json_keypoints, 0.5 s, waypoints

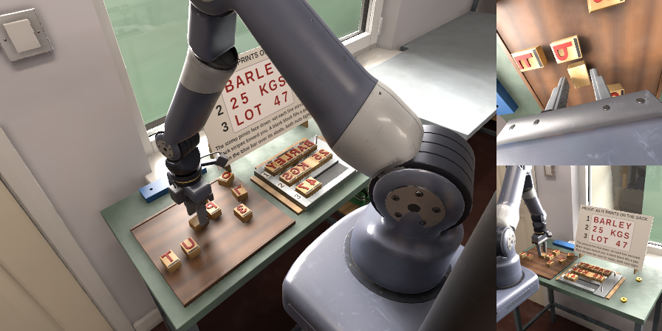R 466 155 45, 0 0 -100, -100 -6 0, 39. Base. Camera -56 364 621, 63 -46 -63, -64 -77 -8
{"arm": {"points": [466.1, 154.4, 164.7, 495.8, 156.7, 44.7, 436.9, 153.1, 44.6]}, "base": [0.0, 0.0, 0.000]}

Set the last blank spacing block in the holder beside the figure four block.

{"arm": {"points": [466.3, 154.9, 150.3, 496.0, 157.1, 30.4, 437.1, 153.7, 30.2]}, "base": [0.0, -0.1, 0.000]}
